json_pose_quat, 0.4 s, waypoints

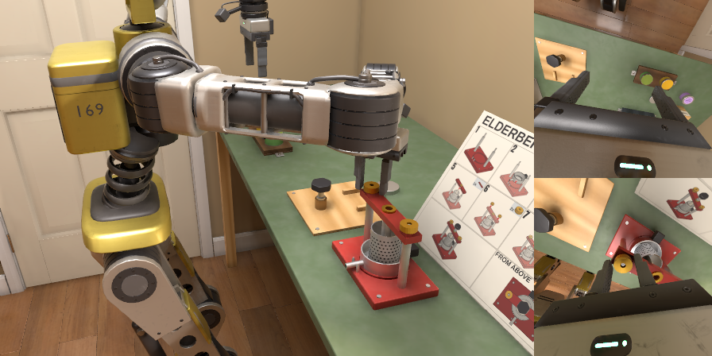R 426 -181 954, 0 0 -100, 66 -75 0, 38. L 314 253 1095, 0 0 -100, 0 100 0, 110. Base. Camera 6 -936 1417, 24 85 -46, 96 -28 -3
{"right": {"position": [0.426, -0.181, 0.954], "rotation": [0.000, -0.936, -0.352, -0.001], "gripper": 0.038}, "left": {"position": [0.314, 0.253, 1.095], "rotation": [0.000, -0.001, 1.000, 0.000], "gripper": 0.110}, "base": [0.000, 0.000, 0.000]}

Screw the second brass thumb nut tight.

{"right": {"position": [0.426, -0.181, 0.955], "rotation": [0.001, -0.936, -0.351, -0.001], "gripper": 0.000}, "left": {"position": [0.315, 0.254, 1.095]}}
